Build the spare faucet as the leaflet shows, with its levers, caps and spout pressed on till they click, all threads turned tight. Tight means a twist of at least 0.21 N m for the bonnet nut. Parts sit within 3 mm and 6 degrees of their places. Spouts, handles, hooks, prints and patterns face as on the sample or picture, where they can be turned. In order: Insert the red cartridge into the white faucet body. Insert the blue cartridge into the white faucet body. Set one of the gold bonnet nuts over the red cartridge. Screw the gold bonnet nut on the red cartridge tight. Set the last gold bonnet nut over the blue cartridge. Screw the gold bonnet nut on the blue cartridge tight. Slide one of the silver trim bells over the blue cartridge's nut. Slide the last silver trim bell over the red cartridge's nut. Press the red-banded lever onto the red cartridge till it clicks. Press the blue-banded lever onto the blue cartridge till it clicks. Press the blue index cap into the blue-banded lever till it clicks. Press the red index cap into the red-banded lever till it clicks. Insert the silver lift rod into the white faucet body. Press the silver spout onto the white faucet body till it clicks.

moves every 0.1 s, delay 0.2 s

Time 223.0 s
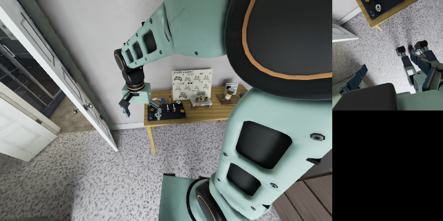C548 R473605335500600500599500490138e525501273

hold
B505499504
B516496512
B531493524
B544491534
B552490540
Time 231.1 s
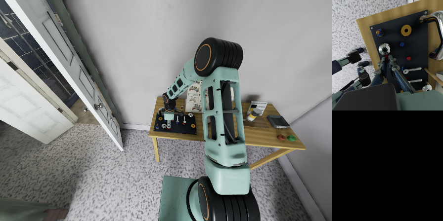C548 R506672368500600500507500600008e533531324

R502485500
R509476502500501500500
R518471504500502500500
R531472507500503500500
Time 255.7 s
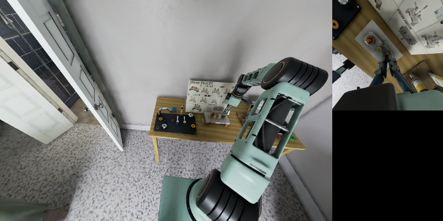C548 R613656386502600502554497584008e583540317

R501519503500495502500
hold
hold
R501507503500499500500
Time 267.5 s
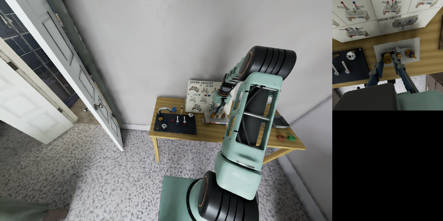C548 R592657387502600501599499489031e564535322

R499502500500554502500
R499502500500554501500
R499502500501554501500
R499502500501553501500
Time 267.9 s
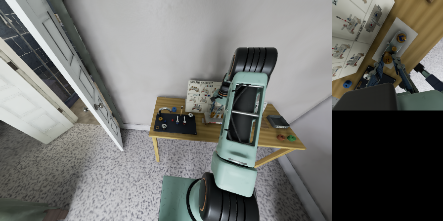C548 R592657387501600499552499414031e555536326

R499502500501553501500
R499502500501554501500
R499502500500554500500
R499502500500554500500
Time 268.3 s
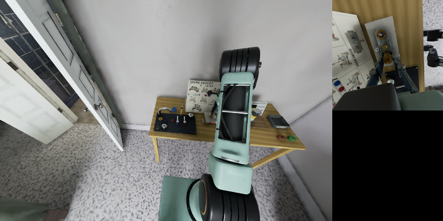C548 R592657387500600500483500401031e550537328

R499502500500554500500
R499502500500553500500
R499502501500553500500
R499502501500554500500
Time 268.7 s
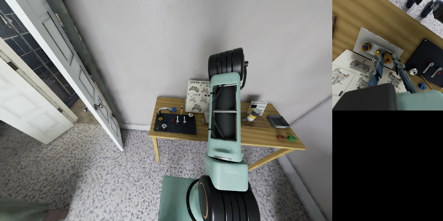C548 R592657387500600500411500454031e542540331

R499502501500553500500
R499502501500545501500
R499502501500534501500
R499502501500519501500
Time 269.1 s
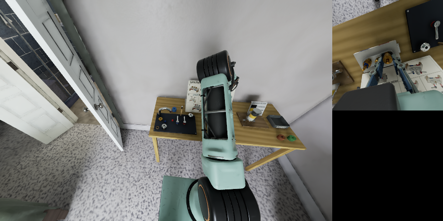C548 R592657387501600500405501531031e536544333

R500502501500506501500
hold
hold
R500503501500499501511
